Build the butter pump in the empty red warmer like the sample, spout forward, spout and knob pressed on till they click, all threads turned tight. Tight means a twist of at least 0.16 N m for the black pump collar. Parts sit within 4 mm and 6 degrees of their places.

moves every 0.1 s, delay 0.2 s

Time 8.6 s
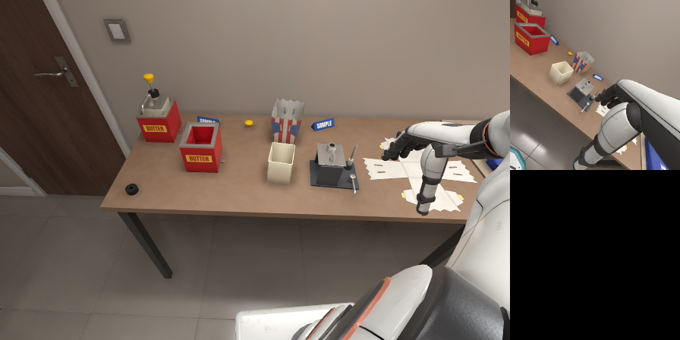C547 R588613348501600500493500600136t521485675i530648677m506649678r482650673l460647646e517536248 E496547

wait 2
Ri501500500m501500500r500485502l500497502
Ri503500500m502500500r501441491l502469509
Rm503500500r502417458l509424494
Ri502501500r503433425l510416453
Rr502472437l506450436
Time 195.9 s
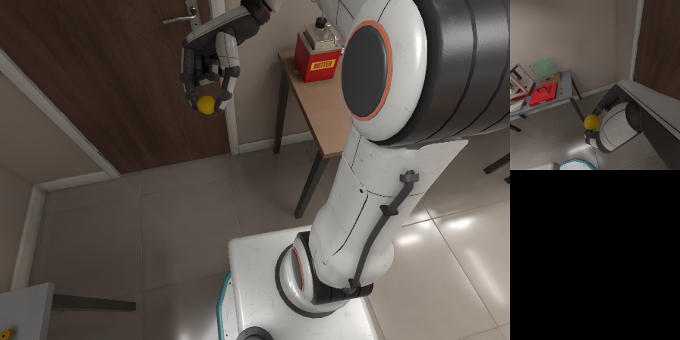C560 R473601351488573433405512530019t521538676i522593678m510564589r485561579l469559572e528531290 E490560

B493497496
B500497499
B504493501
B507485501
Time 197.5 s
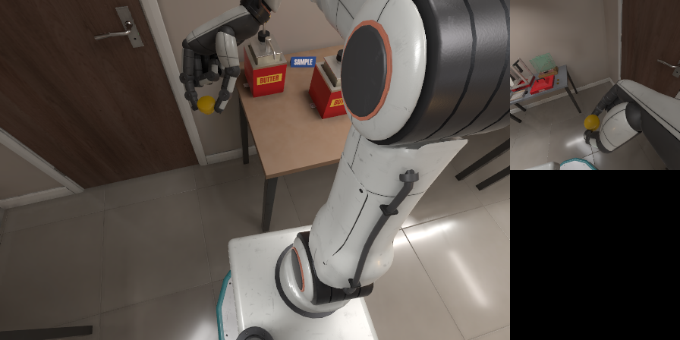C560 R473601351489573433405512529019t521538676i522593678m510564589r485561579l469559572e526531286 E490560

B527435500
B526438500
B525438501
B524441501
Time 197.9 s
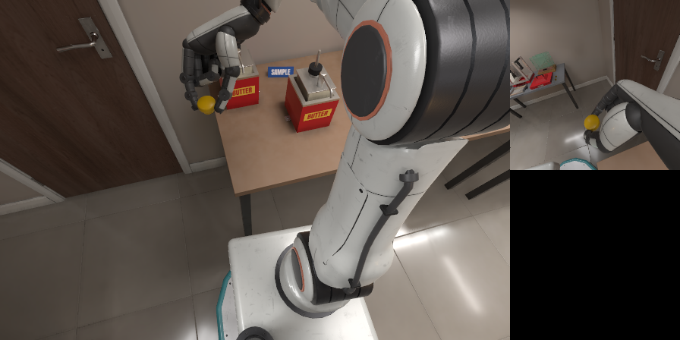C560 R473601351488573433405512529019t521538676i522593678m510564589r485561579l469559572e526531286 E490560

B522446500
B521450500
B519455500
B517460500
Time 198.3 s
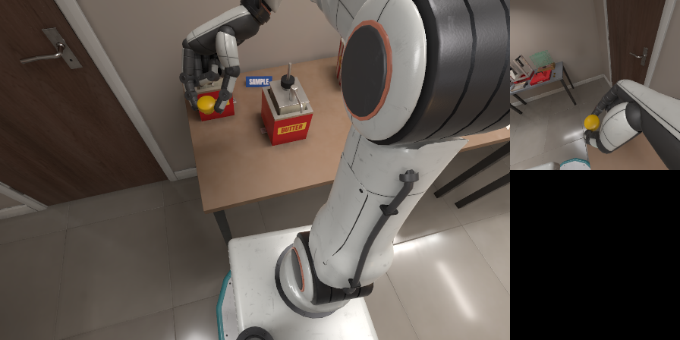C560 R473601351488573433405512529019t521538676i522593678m510564589r485561579l469559572e526531286 E490560

B514466500
B511473501
B508480501
B506487500
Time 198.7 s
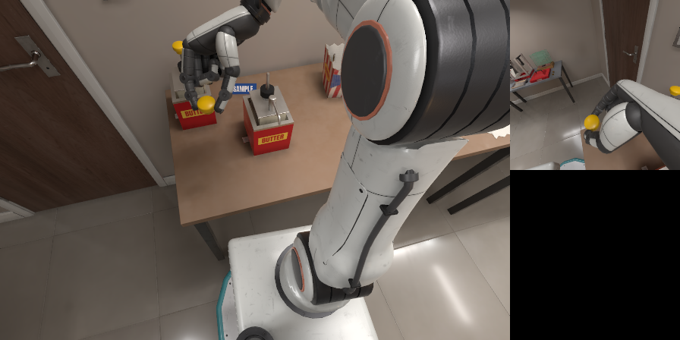C560 R473601351488573433405512529019t521538676i522593678m510564589r485561579l469559572e527531287 E490560

B503494499
hold
hold
hold
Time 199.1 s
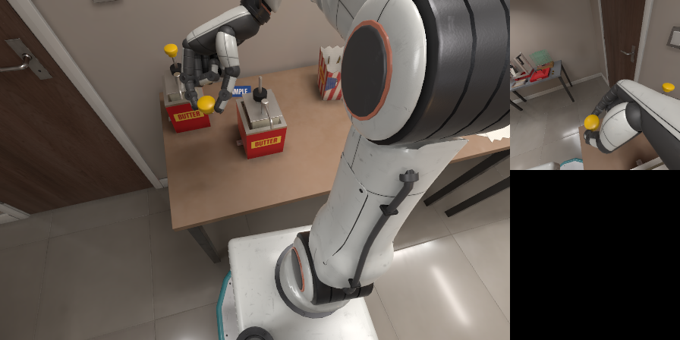C560 R473601351488573433405512529019t521538676i522593678m510564589r485561579l469559572e529531288 E490560

hold
R505501505500501500500
R509503512499502499500
R514505519498504498500
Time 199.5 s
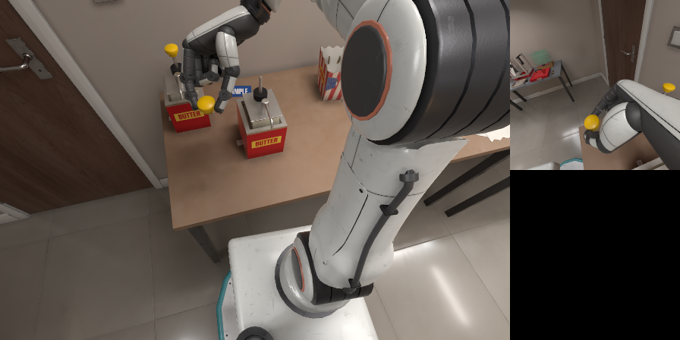C560 R473601351488573433405512529019t521538676i522593678m510564589r485561579l469559572e529531288 E490560

R517506525497507498500
R521507531497510498500
R525507536497511498500
R529508541498512499500
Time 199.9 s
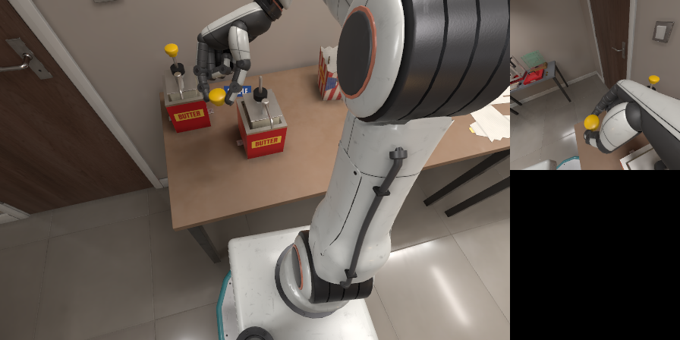C560 R479604360485571432408515537019t521538676i522593678m510564589r485561579l469559572e530532294 E490560

R531510543499512501500
R532511544501512503500
R532511543502512504500
R529508538502510506500
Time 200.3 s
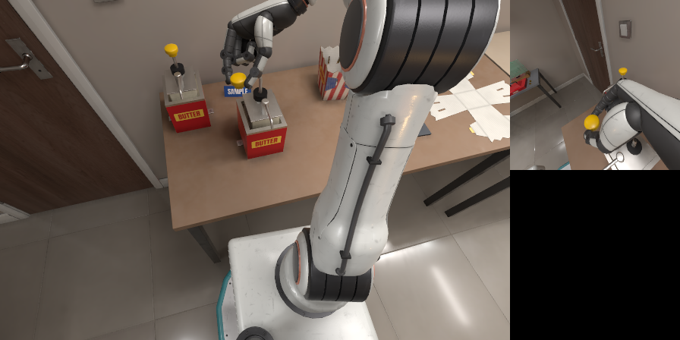C560 R491608379472569433416517552019t521538676i522593678m510564589r485561579l469559572e533536306 E490560

R524506531502509507500
R517507522502507505500
R510508512502504503500
R504508505501502502500
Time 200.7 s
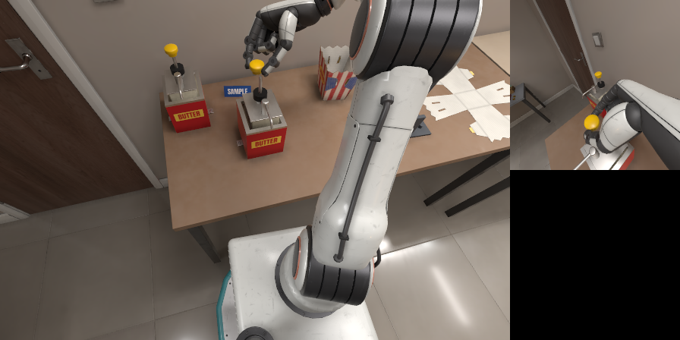C560 R502611395457567439424509564019t521538676i522593678m510564589r485561579l469559572e539542316 E490560

R502507501
R500504499
hold
Rt503511498i501489497
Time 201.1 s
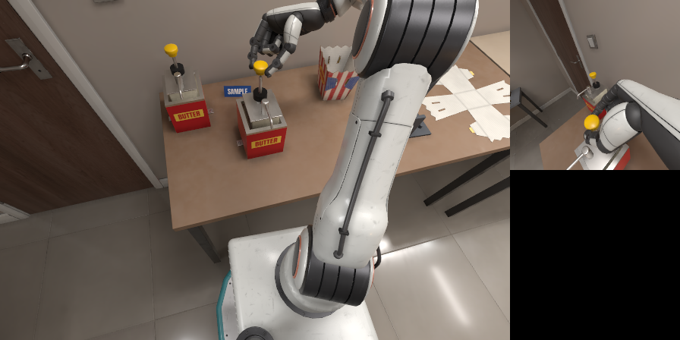C560 R504615398454566441425506566019t521538676i522593678m510564589r485561579l469559572e541544319 E490560

hold
hold
hold
R500500498
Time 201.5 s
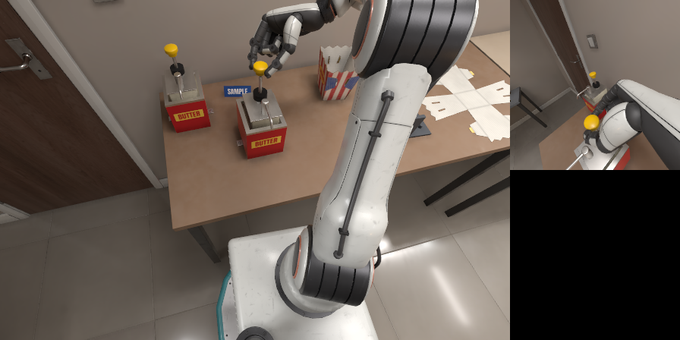C560 R503615398454566441425506566019t523537676i522592678m510564589r485561579l469559572e541544319 E490560

hold
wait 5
R501500499501500500500t501512497
R501501499501500499500
R500502499501500499500
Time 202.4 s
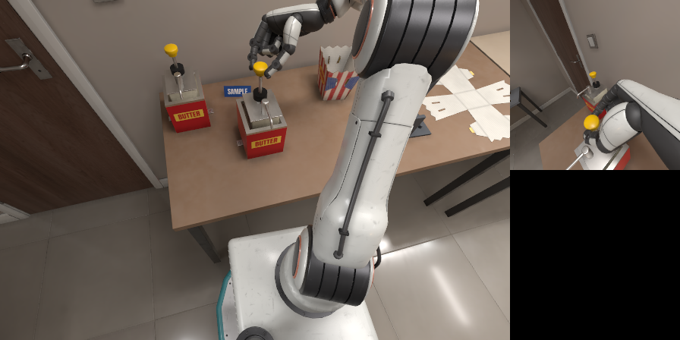C560 R503615398454566441425506566019t523537676i522592678m510564589r485561579l469559572e541544319 E490560

R499503499501500499500
R500504499501500499500
R500503499
R500502499
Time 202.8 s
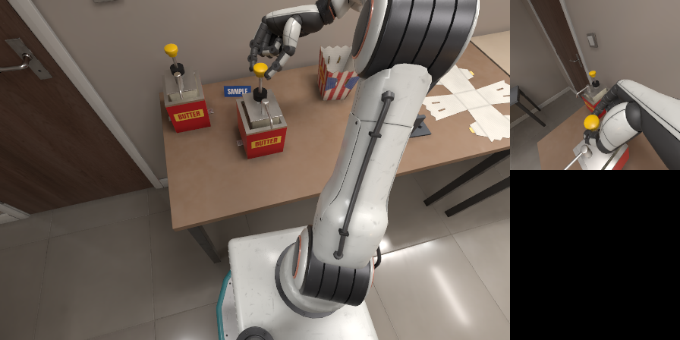C560 R503617398455568442425506566019t522538676i522592678m510564589r485561579l469559572e541544319 E490560

R500502499
R501502499
R501501499
R500501499
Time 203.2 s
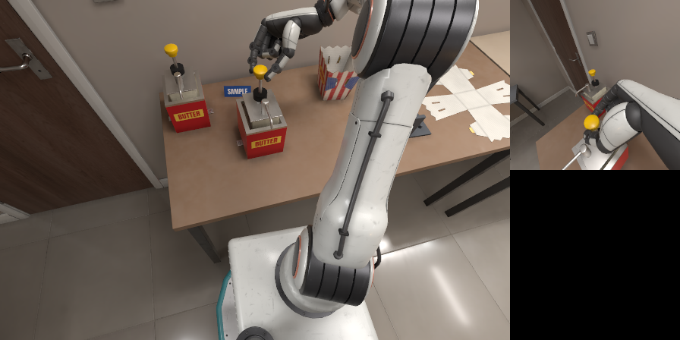C560 R503618398455568442425507566019t522538676i522592678m510564589r485561579l469559572e541544319 E490560

R500501499t500512498
R500501499
R500501499
R500502499
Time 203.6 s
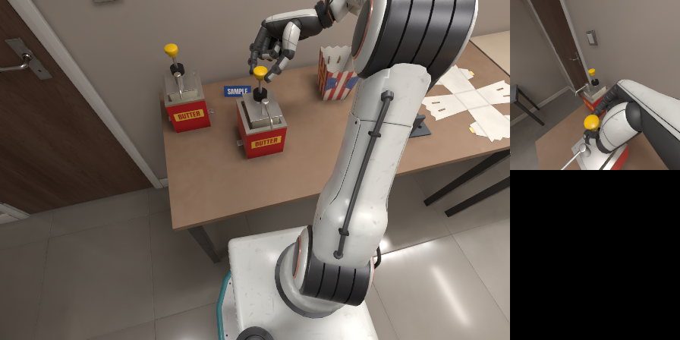C560 R504619398455568442425506566019t522538676i522592678m510564589r485561579l469559572e541544319 E490560

R500502499
hold
hold
hold
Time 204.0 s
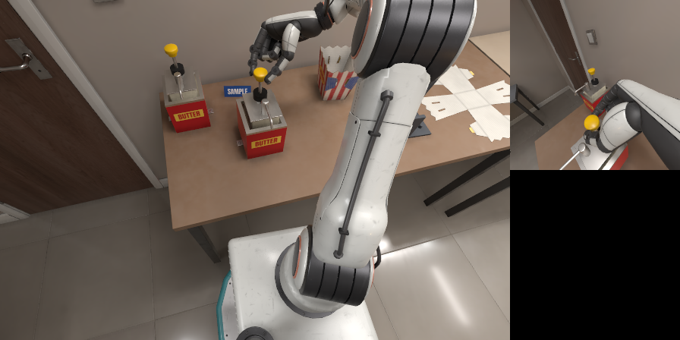C560 R504620398455568442425506566019t521538677i522592678m510564589r485561579l469559572e541545319 E490560

Rt501506499i501495499
R501498499t500501500i500499500
R504494503t500499500i500501500
R507489507t500498500i500501500
R507486507503500500500t500498500i500502500
R505486504507499500500t500498500i500503500
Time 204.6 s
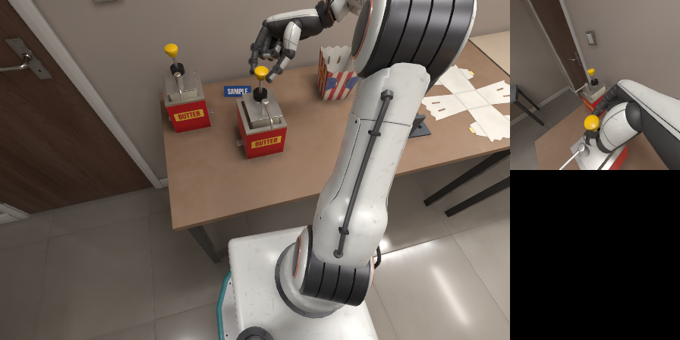C560 R504619398455568442425506566021t521536677i522594678m510564589r485561579l469559572e541545320 E490560

R501487499510498499500t501494500i500508500m500499506r500498505l501498503
R499489495512498499500t501495500m500498510l501496505
R497490493514498500500t500497500m500498511r501496506l501498507
R498490493516498499500m499500508r500499508l501499505
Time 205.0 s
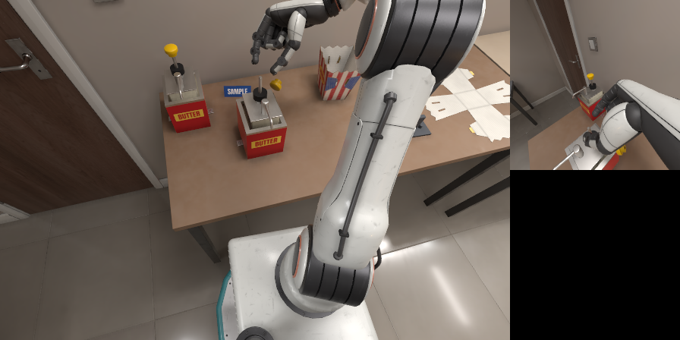C560 R506614401456575450424500565029t521531677i522600678m510563593r486559582l469558574e542543318 E490560

R498489493516498499500m499501506
R498488493516499498500m500500503r500501505l500500502
R498489493517499498500m500500502r500500503l500500502
R498490492517498498500l501500502
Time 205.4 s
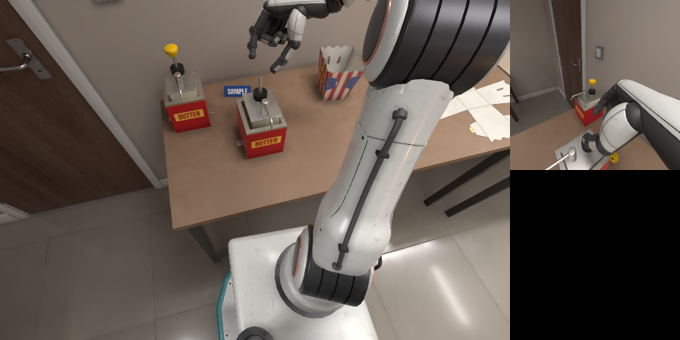C560 R505610399459585468422486561031t521530677i522603678m509562604r486557591l470556581e540538307 E490560

R498490492517499497500l501500502
R498490492516499496500i499500500r500500501l501500502
R498490493514499496500
R499492495511499497500m500500501
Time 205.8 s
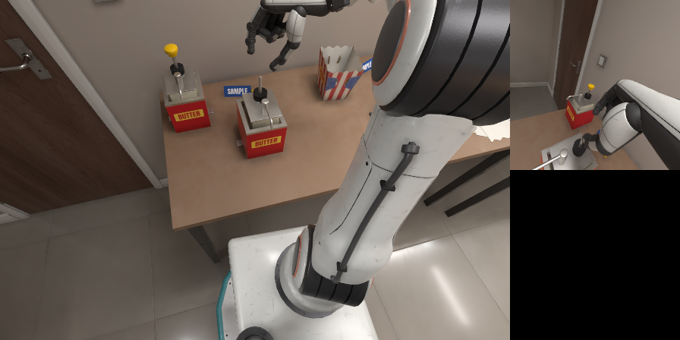C560 R505606398463592491420474554031t521530677i522603678m509562605r486557593l470556583e537532294 E490560

R499495496509499498500
R499499497507499499500
R500504499
R500506499501500500500
